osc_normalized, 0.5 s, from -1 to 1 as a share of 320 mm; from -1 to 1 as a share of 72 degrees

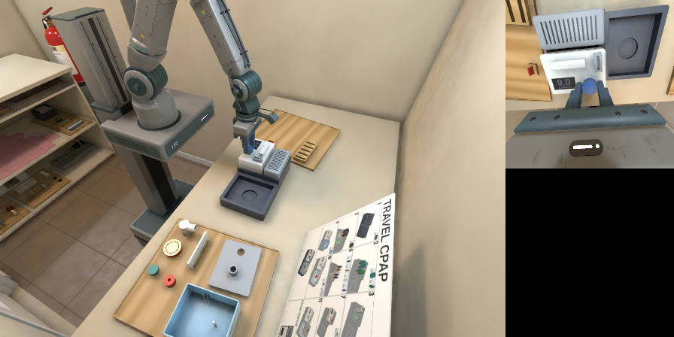R 449 -3 134, 0 1 -100, 1 -100 -1, 28. Base. Camera 749 -572 679, -32 63 -71, 90 43 -2

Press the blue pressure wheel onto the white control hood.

[0.000, 0.000, -0.017, 0.000, 0.000, 0.000, 0.68, 0.000, 0.000, 0.000]
